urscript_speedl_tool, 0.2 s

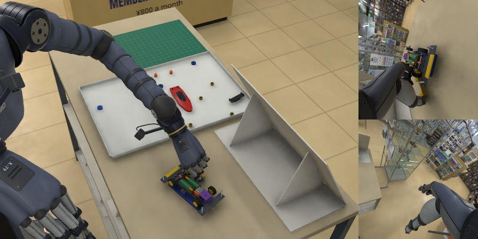R -190 542 341, 0 100 0, 90 0 -43, 96, tips 15 -12 123, 21 106 124, 4 106 125, -13 107 122, -28 104 102. L 58 996 800, 45 88 12, -25 0 97, 36, tips 14 -11 124, 14 -80 125, 6 -44 70, -10 -40 61, -21 -39 56. Base. Camera 1010, 0 70 71, 100 0 0

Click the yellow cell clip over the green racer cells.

speedl(in_tool([0.000, 0.000, 0.000, 0.00, 0.00, 0.00]), a=5) # right
rq_move(0) # right
set_thumb([0.000, 0.000, 0.000]) # right
set_index([0.000, 0.000, 0.000]) # right
set_middle([0.000, 0.000, 0.000]) # right
set_ring([0.000, 0.000, 0.000]) # right
set_little([0.000, 0.000, 0.000]) # right
speedl(in_tool([-0.003, -0.001, -0.003, 0.00, 0.00, 0.00]), a=5) # left
rq_move(198) # left
set_thumb([0.000, 0.000, 0.000]) # left
set_index([0.000, 0.000, 0.000]) # left
set_middle([0.000, 0.000, -0.016]) # left
set_ring([0.001, 0.001, -0.011]) # left
set_little([-0.003, 0.000, -0.008]) # left
set_base([0.000, 0.000, 0.00])
